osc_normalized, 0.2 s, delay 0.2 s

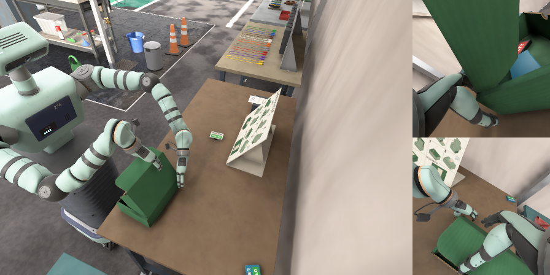R 549 58 1012, -25 26 -93, 96 -1 -26, 81, tips 13 -10 103, 18 89 104, 3 89 106. L 645 123 849, 10 -18 -98, -48 85 -21, 61, tips 13 -3 105, 18 -76 105, 4 -76 105. Base. Camera 965 -314 1695, -29 63 -72, 89 46 4

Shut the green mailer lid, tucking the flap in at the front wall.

[0.069, -0.006, -0.004, 0.002, 0.032, 0.015, -0.43, -0.002, 0.050, 0.001, 0.000, -0.051, 0.001, 0.000, -0.054, 0.004, -0.028, -0.004, -0.004, 0.000, 0.000, 0.000, -0.51, 0.000, 0.000, 0.000, 0.000, 0.000, 0.000, 0.000, 0.000, 0.000, 0.000, 0.000, 0.000]
